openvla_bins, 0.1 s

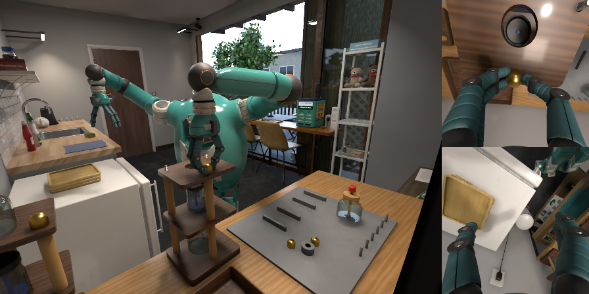R -550 -106 1013, 4 96 28, 95 5 -31, 126, tips 0 -75 146, 12 74 147, -12 74 147. L -36 54 594, 4 96 28, 73 -22 64, 18, tips 0 18 145, 12 -16 146, -12 -17 146. Base. Camera 1315, -5 -96 -28

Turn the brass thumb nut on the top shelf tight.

128 128 128 128 128 128 255 128 128 128 128 128 128 128 128 128 128 128 128 128 128 128 45 128 129 128 128 126 128 128 126 128 128 128 128
